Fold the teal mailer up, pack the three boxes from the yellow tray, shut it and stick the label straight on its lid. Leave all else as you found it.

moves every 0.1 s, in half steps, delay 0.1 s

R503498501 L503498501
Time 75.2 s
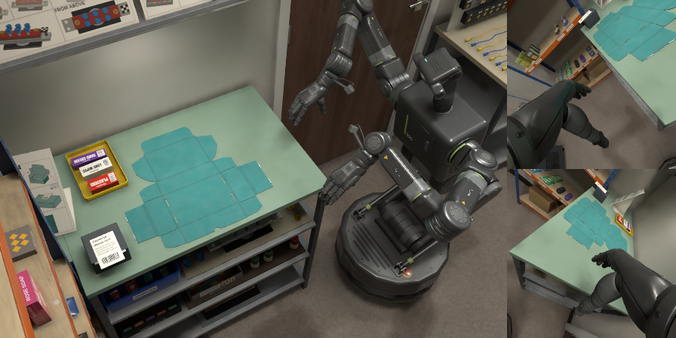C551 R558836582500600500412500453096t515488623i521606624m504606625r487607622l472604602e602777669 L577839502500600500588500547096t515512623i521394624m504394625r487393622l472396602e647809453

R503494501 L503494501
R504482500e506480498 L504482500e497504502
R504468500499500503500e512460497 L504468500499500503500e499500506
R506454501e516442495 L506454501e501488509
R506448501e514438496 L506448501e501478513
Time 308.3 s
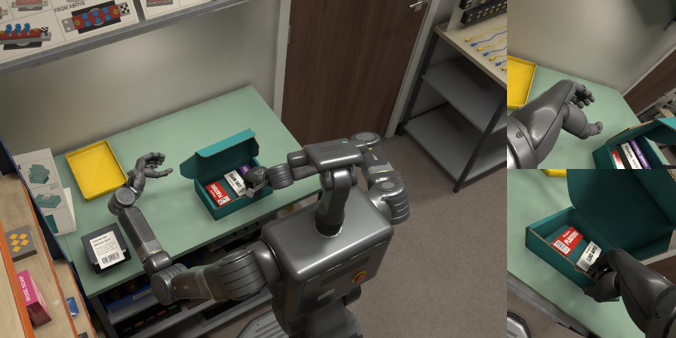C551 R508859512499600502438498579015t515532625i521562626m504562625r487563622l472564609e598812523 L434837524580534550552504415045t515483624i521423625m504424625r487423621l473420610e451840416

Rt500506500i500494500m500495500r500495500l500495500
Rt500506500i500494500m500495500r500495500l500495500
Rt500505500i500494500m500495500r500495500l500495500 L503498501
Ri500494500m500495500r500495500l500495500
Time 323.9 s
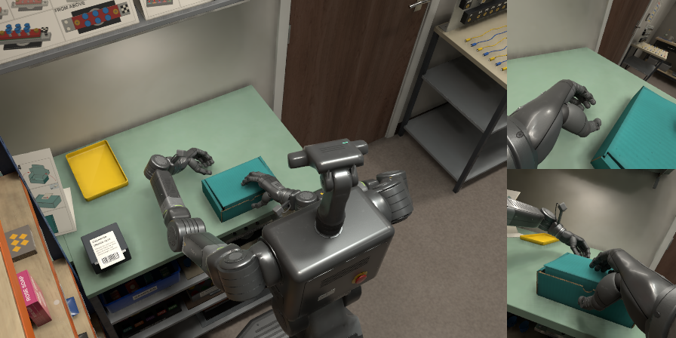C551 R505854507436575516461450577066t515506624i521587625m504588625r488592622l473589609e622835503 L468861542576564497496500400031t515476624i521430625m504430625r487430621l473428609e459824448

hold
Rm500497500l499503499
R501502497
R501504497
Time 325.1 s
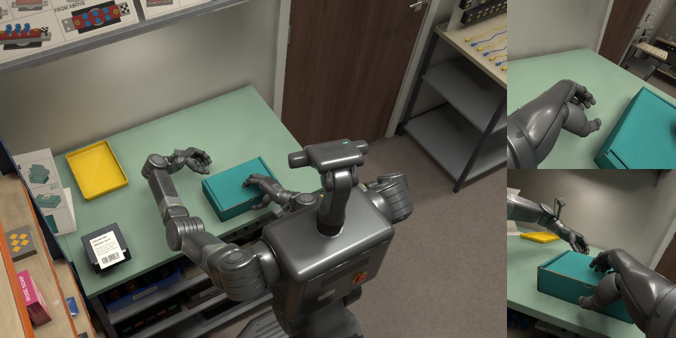C551 R506853507437576516460450577065t515506624i521587625m504585625r487591621l473587610e622833504 L464858541576565498497500400031t515476624i521430625m504430625r487430621l473428609e456822447

R541418545494478473500r500498500e538382573 L438426447501486528500t500499500r500502500l500502500
R546424556494474468500r500497500 L436418444501484531500t501492499i500504500m500502500
R548442571494474466500 L448428441502482532500t500498500i500502500
R547458581493474467500 L473442439501480535500t500493499i500504499
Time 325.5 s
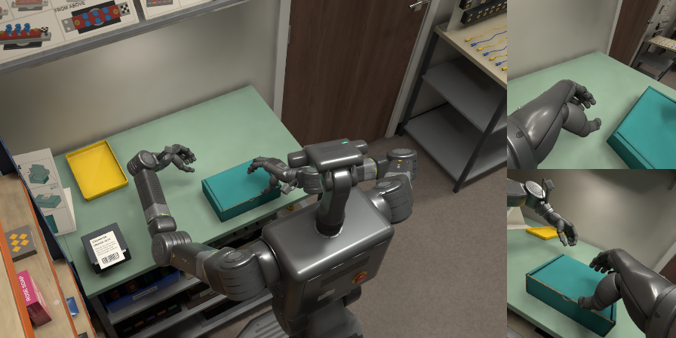C551 R514840516450587505441462571066t515506624i521587625m504587625r487589621l473587610e630810516 L451845532563577505507501400026t516472624i521432625m504431625r487432621l473429609e446826433

R547472588492474465500 L497458436502480537500t501485496i500508498m500505499
R547474588493474467500 L507462436502480537500t500498500i500502500m500501500
R546474590493474467500 L507462436502480537500t499506502i500497501
R545476588493474467500 L505462437501480535500t499511503m500498501
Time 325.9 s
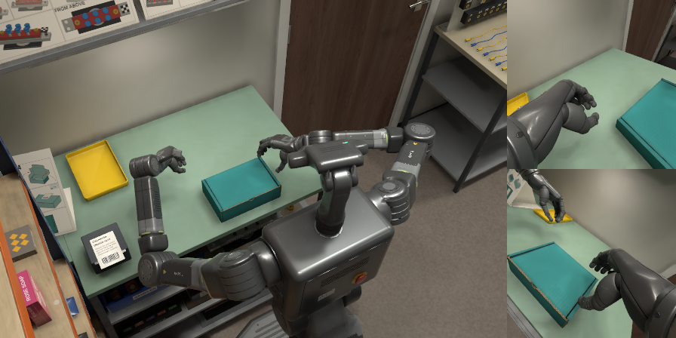C551 R524835533471596494423480561066t515506624i521587625m504587625r487588621l473587610e636792519 L448838520541590514520506402014t516464622i521437624m504434625r487432621l473430609e440829418

R545476588493474467500 L505464437501482535500
R543476586492472465500 L505466437499482536500
R534480564493478474500 L504472450501486528500
R518488531 L502482473500492514500
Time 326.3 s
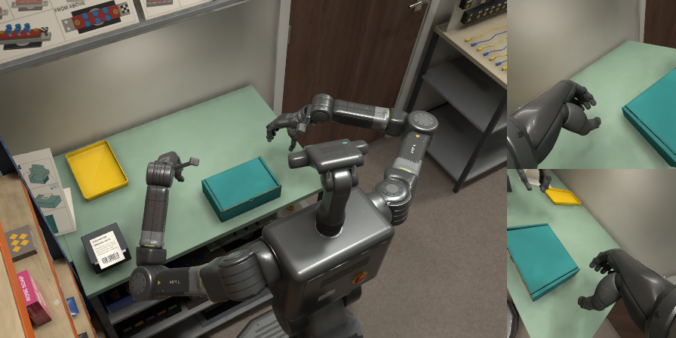C551 R533831550495599486412502547066t515506624i521587625m504587625r487588621l473587610e631786523 L448831509516597518530513406026t515473625i521433625m504433625r487432621l473430609e437828409

L501494490
hold
R501498497502500499500 L502500499500500500500
hold
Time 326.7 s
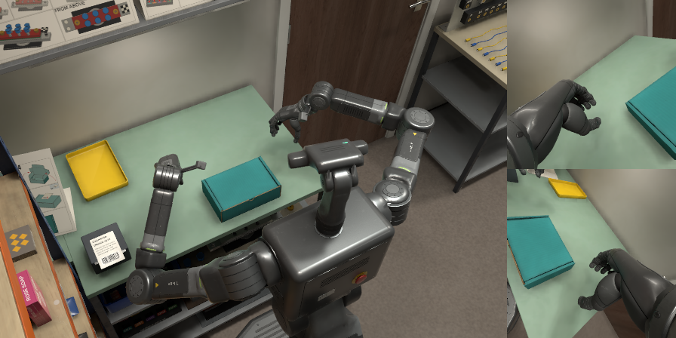C551 R535830552498599485411505544066t515506624i521587625m504587625r487588621l473587610e631785523 L448830507512597519532514406026t515473625i521433625m504433625r487432621l473430609e436828409

L502498499
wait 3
R500498496
hold
hold
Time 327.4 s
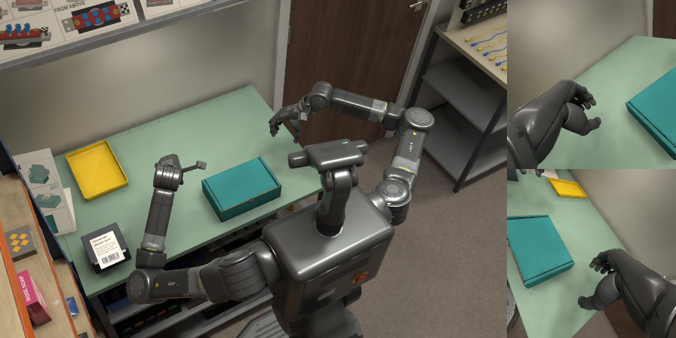C551 R534830552499599485411506544066t515506624i521587625m504587625r487588621l473587610e630785523 L448830507512597519532514406026t515473625i521433625m504433625r487432621l473430609e436828409

hold
Rt500501501i500501500m500501501
Rt519511501i501512499m500506501r500501500
Rt546535493i503528493m500521502r500512500l499503499
Rt555559476i505547479m500546492r498533494l494516493
Rt535574458i505544473m500554481r497542487l490526486
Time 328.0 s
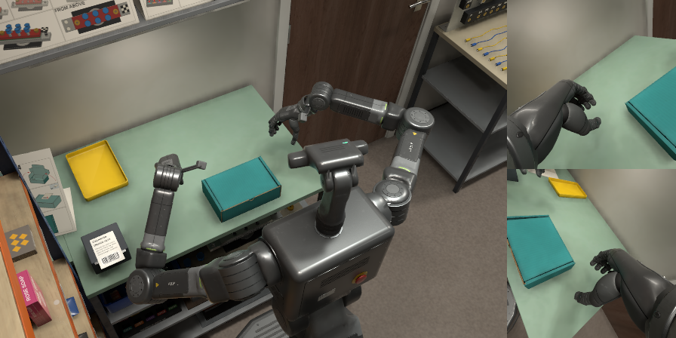C551 R534830552499599485411506544064t547524624i522606622m504600627r487595622l473588610e630785523 L448830507512597519532514406026t515473625i521433625m504433625r487432621l473430609e436828409

Rt497570455i503527480m501543477r496542478l489530480
Rt483544469i501511490l492523481
Rt485519488i500503497r498511490l495514485
Rt498499502i497492509m500491507r499501499l498506493
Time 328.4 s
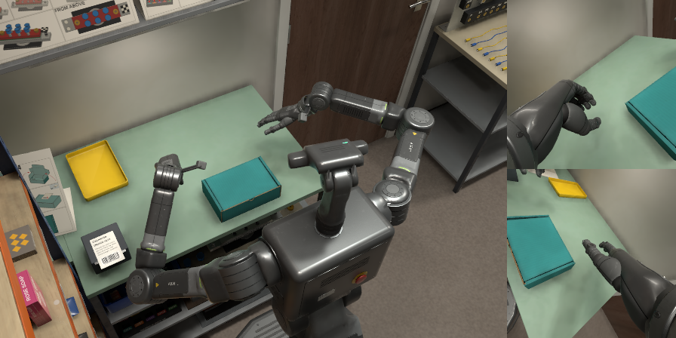C551 R534830552499599485411506544031t561601575i526642598m505651605r483642601l462618591e630785523 L448830507512597519532514406026t515473625i521433625m504433625r487432621l473430609e436828409

Rt497485510i491462526m499447522r501477515l500494504
Rt488471513i490429529m500405501r504426514l506455516
Rt475460508i495420517m501407469r507403479l514424495
Rt467456497i499444503m502444450r506425452l515429467
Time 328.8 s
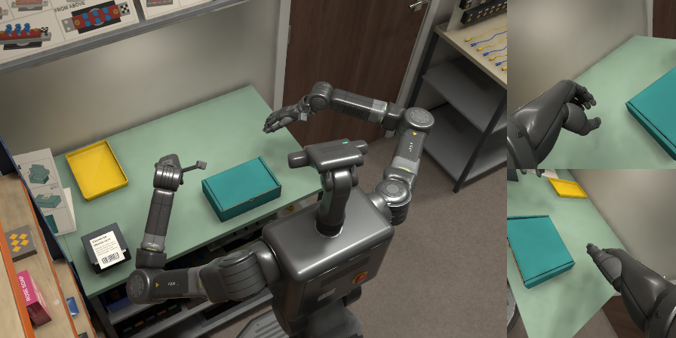C551 R534830552499599485411506544000t551583587i516593627m504578621r485594620l463595605e630785523 L448830507512597519532514406026t515473625i521433625m504433625r487432621l473430609e436828409

Rt476469494m502482465r504468452l518464457
Rt485482494l508494475
Rt494494498i500497499m500499496r500500493l501499491
Rt497497498i500495499m500500498l501500495 B499500501
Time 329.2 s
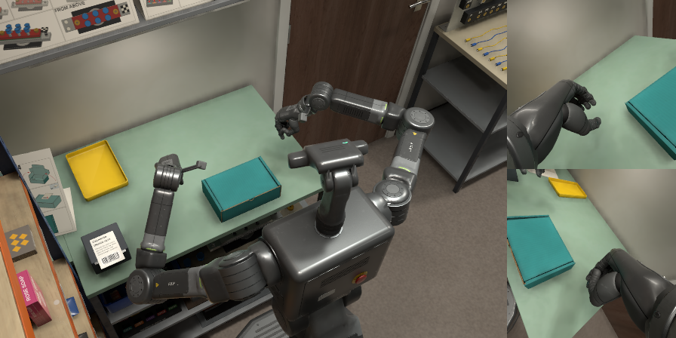C551 R534830552499599485411506544000t523546582i517553626m506543576r490540567l478538564e630785523 L448830507512597519532514406026t515473625i521433625m504433625r487432621l473430609e436828409

Rl500500496 B490499504
Ri501496499 B476497511
B461494517
Ri500499500 B450492522
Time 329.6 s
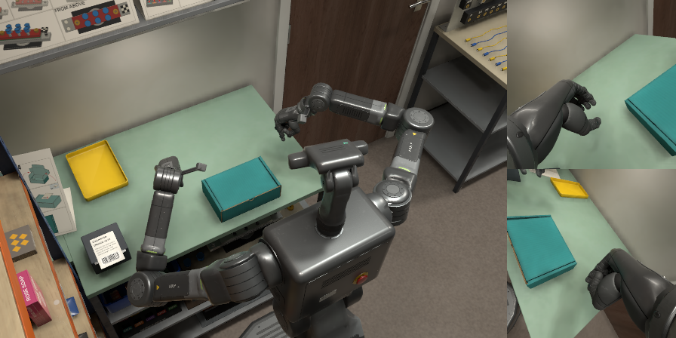C551 R534831548500599485410506542000t521544581i517548625m506543574r490540566l478538559e633785518 L449831501512598518534513407026t515473625i521433625m504433625r487432621l473430609e442828398

B444491525
B445491525
B451492522
B462494517
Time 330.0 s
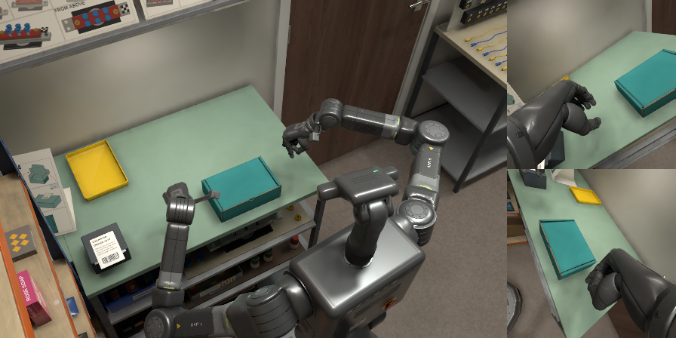C551 R542829526500599486407505536000t521544580i517547624m506543574r490540566l478538559e640785506 L459830473510597520540515410026t515473625i521433625m504433625r487432621l473430609e458828373

B477497511
hold
hold
hold
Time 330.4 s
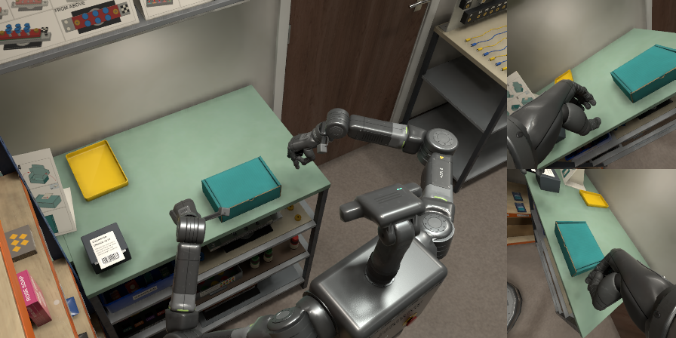C551 R543830520500599485406505534000t521544580i517547624m506543574r490540566l478538559e641785503 L462830465510597520543514411026t515473625i521433625m504433625r487432621l473430609e463828367

hold
hold
hold
hold
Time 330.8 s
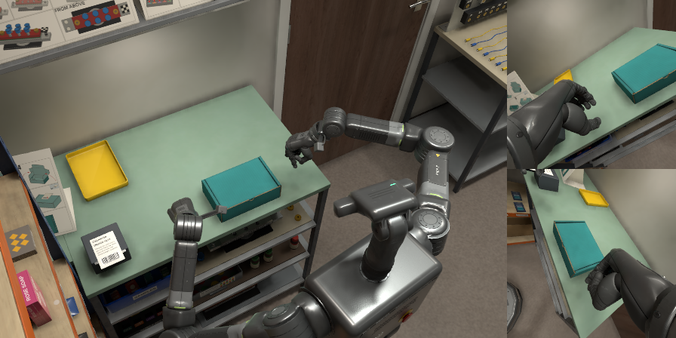C551 R543830521501599485406506534000t521544580i517547624m506543574r490540566l478538559e642785503 L462830466510597520543514411026t515473625i521433625m504433625r487432621l473430609e462828367

hold
hold
hold
hold
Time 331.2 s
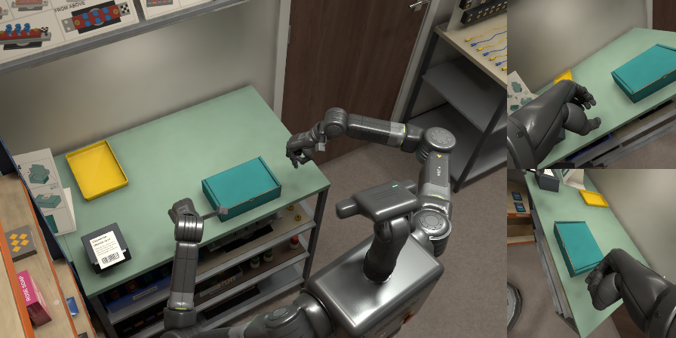C551 R543830521501599485406506534000t521544580i517547624m506543574r490540566l478538559e642785503 L462830466510597520543514411026t515473625i521433625m504433625r487432621l473430609e462828367

L469498467511496510500
L438500437523492521500
L414502415530490528500
L414502415530490528500
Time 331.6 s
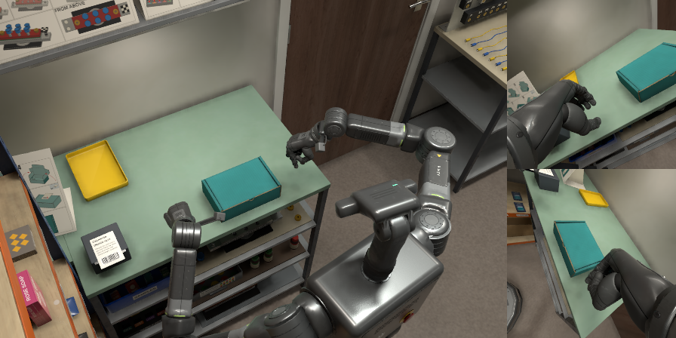C551 R543830521500599485406506534000t521544580i517547624m506543574r490540566l478538559e642785503 L454831459501596529544526414026t515473625i521433625m504433625r487432621l473430609e463828351

L414502418530490528500
L416506421529490527500
L417516423525492524500
L417528423522494519500
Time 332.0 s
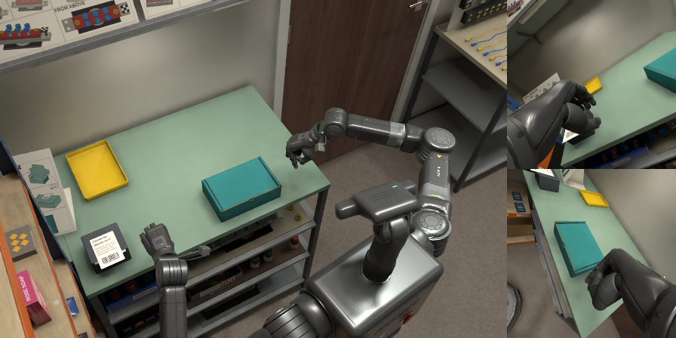C551 R543830520501599485406506534000t521544580i517547624m506543574r490540566l478538559e642785503 L437831444482587547543549424026t515473625i521433625m504433625r487432621l473430609e469826327

L414536422521494518500
L415538424519492519500
L416540428519492519500
L421542439518494517500
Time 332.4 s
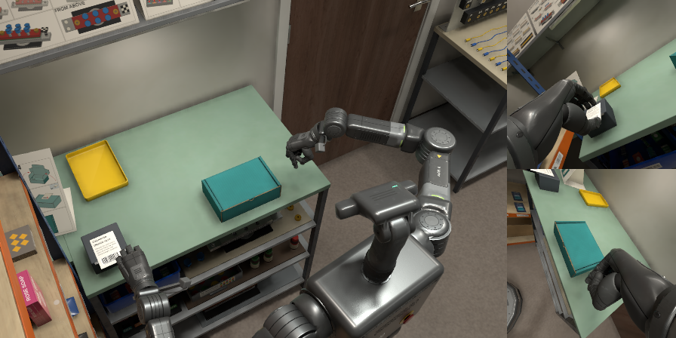C551 R543830520501599485406506534000t521544580i517547624m506543574r490540566l478538559e642785503 L420838430470577557539564434026t515473625i521433625m504433625r487432621l473430609e474822314

L431556485512496511500
L448568531
L471550544
hold
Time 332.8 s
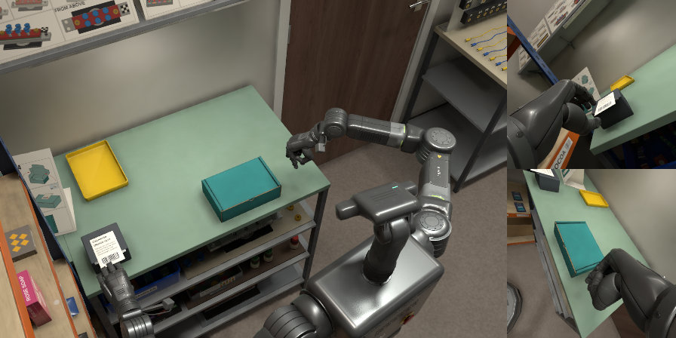C551 R543830520501599485406506534000t521544580i517547624m506543574r490540566l478538559e642785503 L407849429464571561536571439026t515473625i521433625m504433625r487432621l473430609e471823319

hold
hold
hold
hold
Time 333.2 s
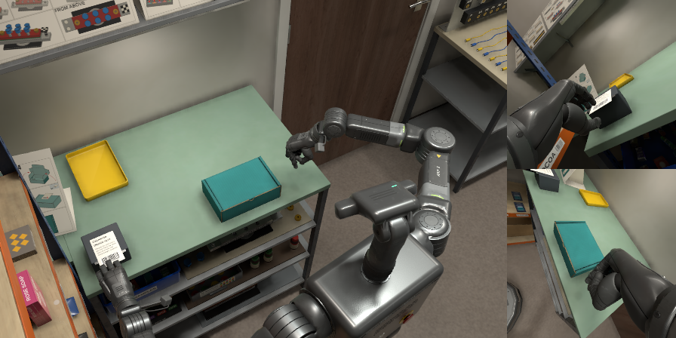C551 R543830520501599485406506534000t521544580i517547624m506543574r490540566l478538559e642785503 L407850430464571561536571439026t515473625i521433625m504433625r487432621l473430609e471823320

hold
L501498502
L501498502
hold
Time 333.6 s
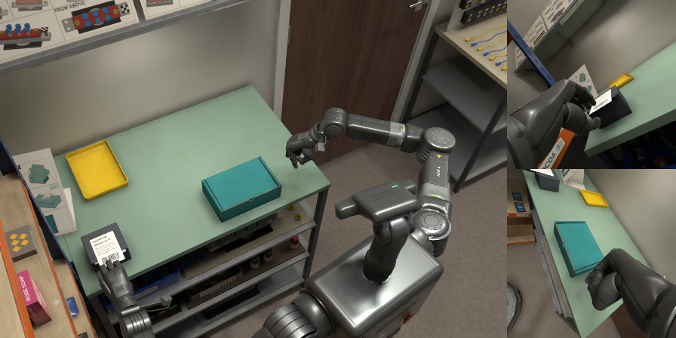C551 R543830520501599485406506534000t521544580i517547624m506543574r490540566l478538559e642785503 L407850431464571561536571439026t515473625i521433625m504433625r487432621l473430609e471824320

hold
L495506518
L488516536500502500500t500498500i500502500m500502500r500502500l500502500
L483518544500504500500t500494499
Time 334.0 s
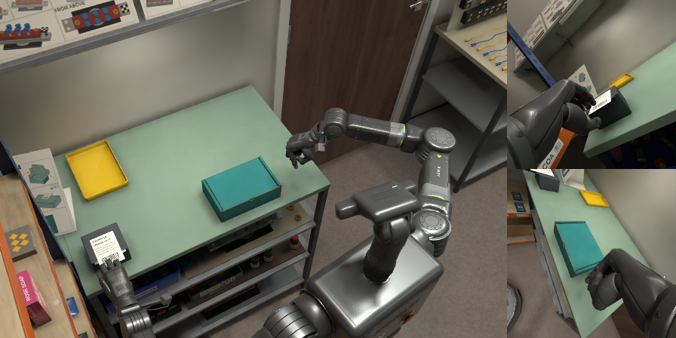C551 R543830520501599485406506534000t521544580i517547624m506543574r490540566l478538559e642785503 L406852434465571561536571439026t515473625i521433625m504433625r487432621l473430609e470824323

L481512541t500498500
L482506535l500501500
L484502531t500502500
L491498520
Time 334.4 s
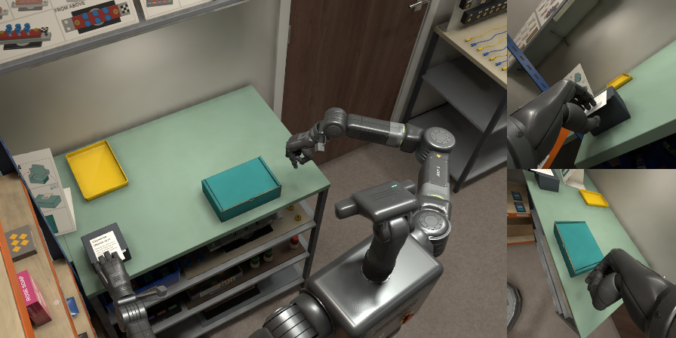C551 R543830520501599485406506534000t521544580i517547624m506543574r490540566l478538559e642785503 L402854441465571562535571438022t515471624i521434625m504435625r487434621l472432609e465824331

hold
hold
L502498499t500498500i500502500m500503500r500502500l500503500
Lt500496500i500505500m500505500r500504500l500505500
Lm500505500r500504500
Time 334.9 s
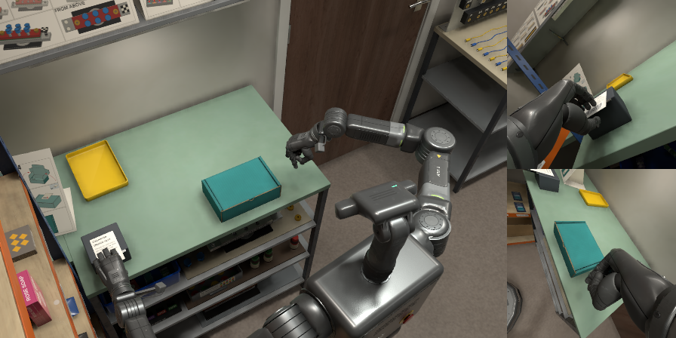C551 R543830520501599485406506534000t521544580i517547624m506543574r490540566l478538559e642785503 L401854443465571562535571438019t515470624i521436625m504437625r487436621l472434609e465824332

Lt500496500i500505500m500505500r500504500l500505500
Lt500497500i500505500m500505500r500504500l500505500
Lt500497500i500505500m500500499r500504500l500505500
Lt500496500i500505500m500500499r500504500l500505500
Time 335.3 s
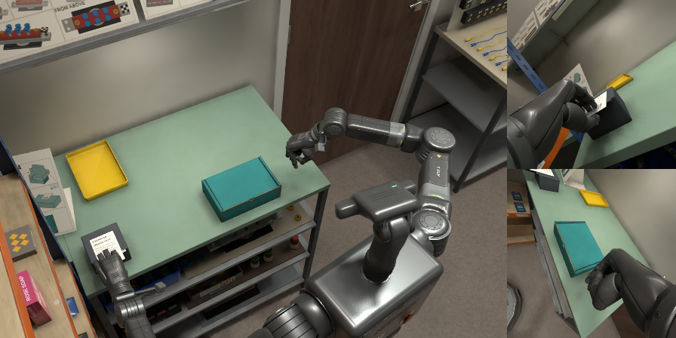C551 R543830520501599485406506534000t521544580i517547624m506543574r490540566l478538559e642785503 L401854443465571562535571439011t515466624i521442626m504440626r487440621l472440609e465823332

Lt500496500r500504500l500505500
Lt500498500i500501499r500504500l500505500
Lt501494498i500506498m500502500r500505500l500502500
Lt501493497
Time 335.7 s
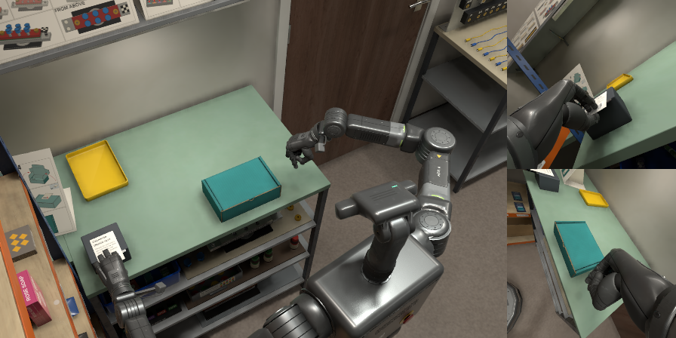C551 R543830520501599485406506534000t521544580i517547624m506543574r490540566l478538559e642785503 L401854442465571562535571439009t515465625i521442626m504440625r487445621l472446609e465823332

Lt501491497i500508498m500503499r500501500l500501500
Lt501491497r500502499
Lt501490497i499508497m500502499r501503499
Lt501490497i499509497m500503499
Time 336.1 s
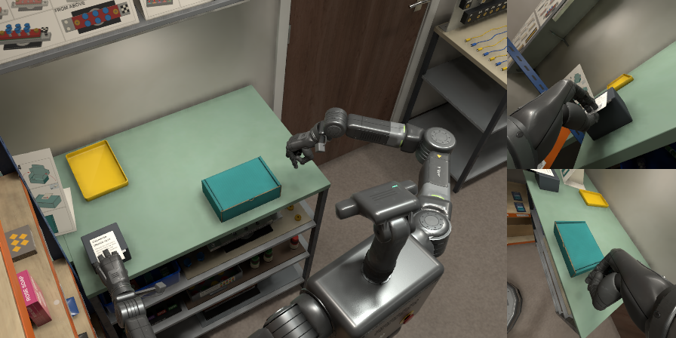C551 R543830520501599485406506534000t521544580i517547624m506543574r490540566l478538559e642785503 L401853442465570562534571439005t515463623i521444626m504442625r487446622l472447609e465824332

Lt501489496
L501496502t501488496i499510496
L501486502t501487496i499511496m500503499
L497470507t501487496r500504498
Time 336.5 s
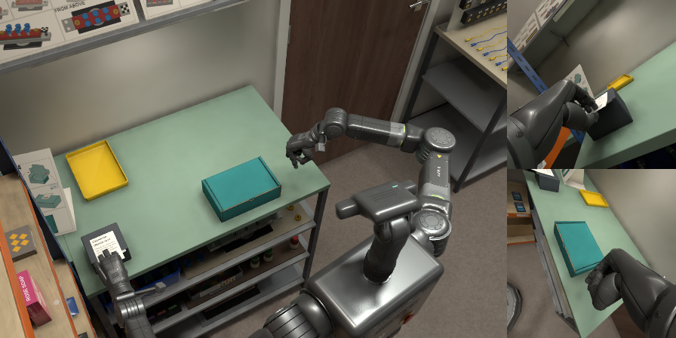C551 R543830520501599485406506534000t521544580i517547624m506543574r490540566l478538559e642785503 L401853442465570562534571439002t515460623i521445626m504443624r488446622l472447609e465823332

L493452514i500512495m501503499r500504498
L489436519t502488496i500512496r500504498l500501500
L490428521t501488495i499511495m500503499
L491428520t501487495i498513495m500504499r500500501
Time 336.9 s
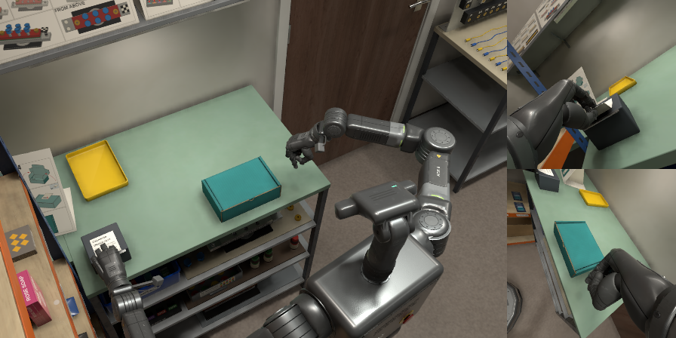C551 R543830520501599485406506534000t521544580i517547624m506543574r490540566l478538559e642785503 L400844445465571562535571438000t516457622i522447625m505445624r488450620l472447609e461819333

L492426517t501485494i498513494m500505498r500499501l501501500
L494420513t502484493i499514494
L498414508t503483493m500506497r500501499
L499426503t503482492i500515493
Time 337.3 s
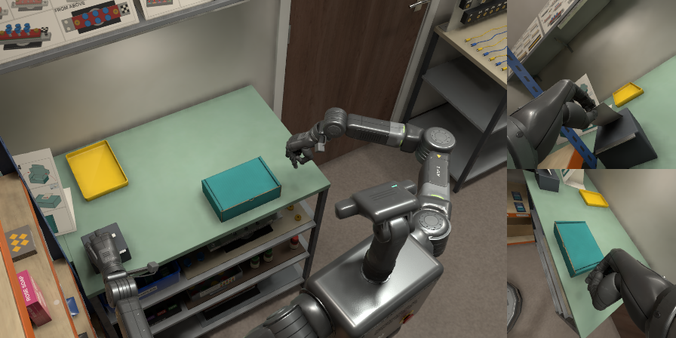C551 R543830520501599485406506534000t521544580i517547624m506543574r490540566l478538559e642785503 L398828449465571561535571438000t515457622i519447625m504445624r488450621l473449609e458813335

L502456499
L502484499t503480491i500517493m501507497
hold
Lt503478490i499518492m501508496l500501500
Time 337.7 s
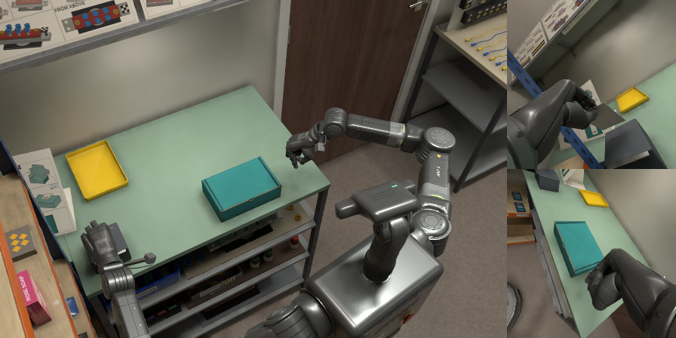C551 R543830520501599485406506534000t521544580i517547624m506543574r490540566l478538559e642785503 L398823449465571562535571438000t514457623i518447625m504446624r488450620l473449609e457811334

Lt504477489i501519491m500508496
Lt505476488i501520491e496488498
Le491474494
Lt503474487m501510495r500501500e487464494
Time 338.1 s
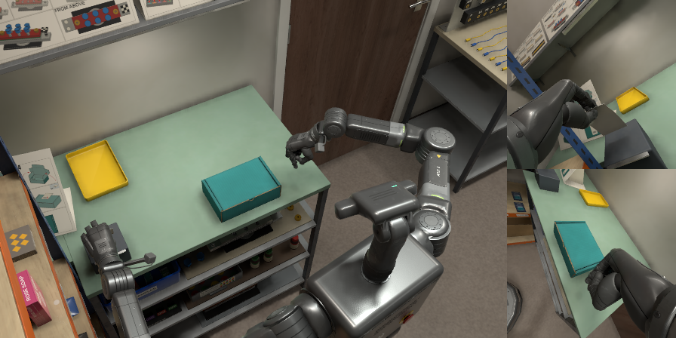C551 R543830520501599485406506534000t521544580i517547624m506543574r490540566l478538559e642785503 L398823449465571562535571438000t515457623i522448626m504446624r488450620l473449609e456809334

Lt504473486i497520490e488464493
Le490468495
Lt504471484i497522489m500511494r500502500e492472495
Le492474498
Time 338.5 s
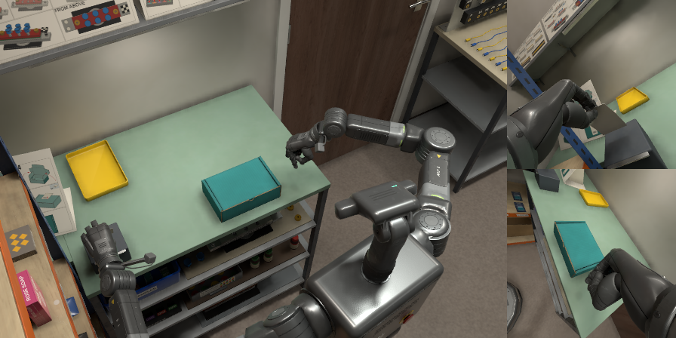C551 R543830520501599485406506534000t521544580i517547624m506543574r490540566l478538559e642785503 L398823449465571562535571438000t515456623i521448626m505446624r488451620l473450609e454803333

Lt504470483i498523488e493474500
Lt505469482r501502499e493474500
Li498524487m502512493r501502499e494478499
Lt506468481i498525486e494480502
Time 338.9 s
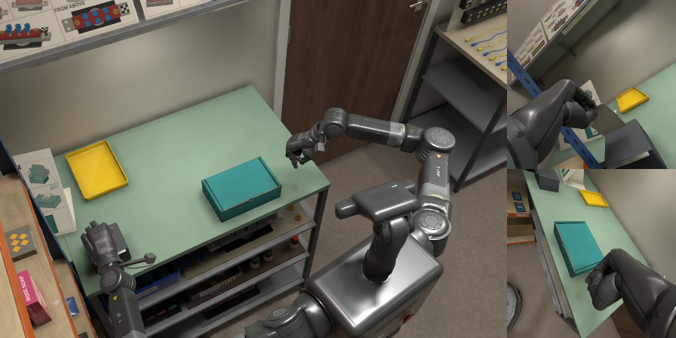C551 R543830520501599485406506534000t521544580i517547624m506543574r490540566l478538559e642785503 L398823449465571562535571438000t515456622i520448626m503446624r488453620l473450609e453798333

R501498502501498502500 L509498503e496482500
R494500520504486509500 L540496525504500502500e497498509
R487504539505474516500 L574496548508500505500
R484506553507466522500 L597496566510500505500m498513492
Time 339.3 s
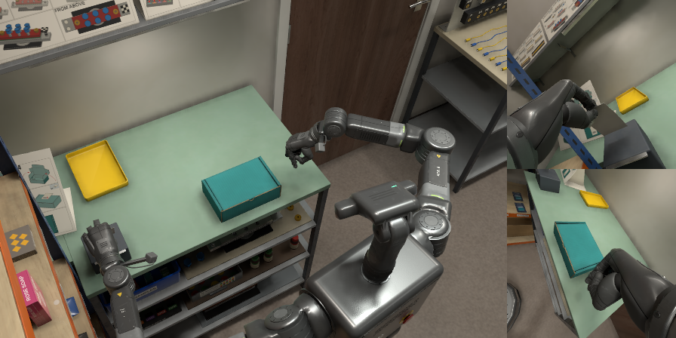C551 R542830522498599487404502528000t521544580i517547624m506543574r490540566l478538559e641787503 L401823452465570563534572439000t516456622i521448626m507446624r489454619l473450609e452798334

R484506556508464523500 L602496570510500505500
R482508554508464523500 L602496570510500505500
R481508552508462523500 L603496567509500506500
R481506552508462523500 L600498567509500506500e505548556
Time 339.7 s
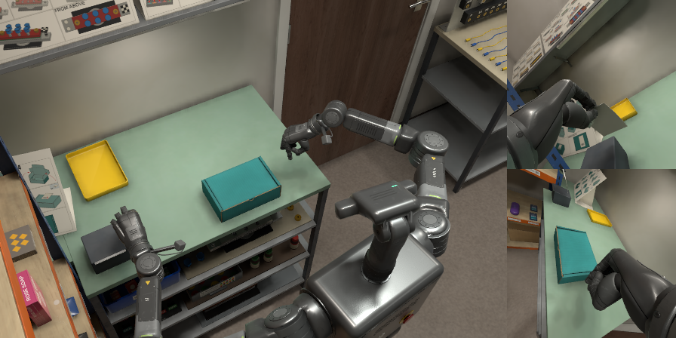C551 R538832533487599489401487505000t521544580i517547624m506543574r490540566l478538559e635792503 L421822465462564567532577444000t516456622i521448626m506446624r489454619l473450609e453807342

R481506555510464522500 L600496567510502505500e509550563
R481506555510464522500 L600496567510502505500e514552567
R476508551510466522500 L600498567510500505500e520556572
R456516528506472517500 L600500567510500505500e526556578
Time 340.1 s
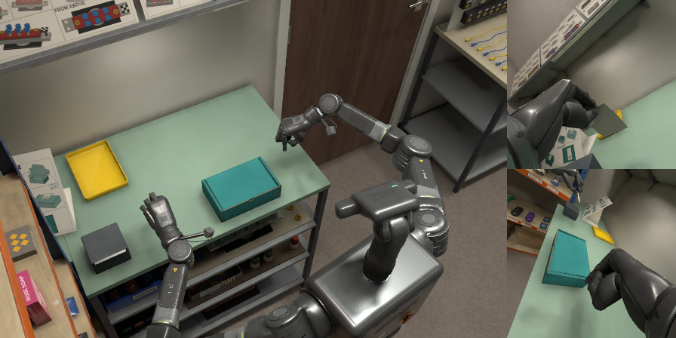C551 R533833544475596490406473480000t521544580i517547624m506543574r490540566l478538559e621797504 L439822478460558571529581449000t516456622i521448626m506446624r489454619l473450609e455817355

R433524500505482511500 L599502565512500507500e533556581
R407528474 L600504567510502508500
R402530463 L599506565509500506500
R431520471 L599506565510500505500e552548585
